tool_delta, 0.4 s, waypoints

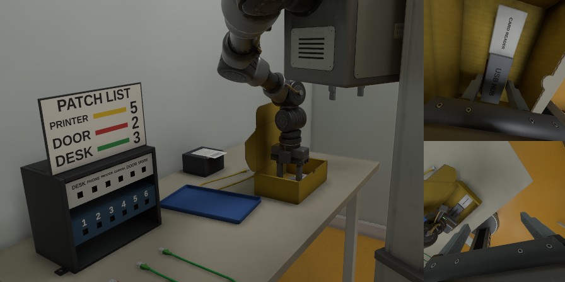R 440 211 1271, 0 100 0, 91 0 42, 110. L 228 467 1151, -1 100 1, 80 1 -60, 51. Base. Camera 501, -1 27 96, 100 4 0

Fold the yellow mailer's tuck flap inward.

R515468488507500467460 L495502455500500500506 B500500500
